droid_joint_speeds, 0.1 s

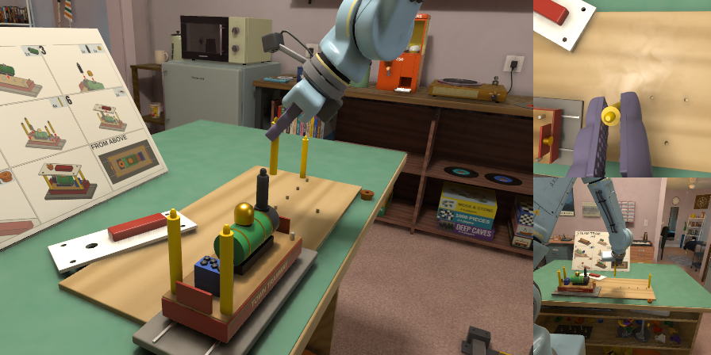R joints 15 31 -15 120 89 36 42, 563 -169 153, 62 14 -78, 23 -97 1, 10. Torso joints 505. Camera 326 352 295, 40 -84 -36, -89 -45 4

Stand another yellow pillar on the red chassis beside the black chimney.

[-0.23, -0.15, 0.16, 0.30, 0.11, 0.00, -0.37, 0.92, 0.000]
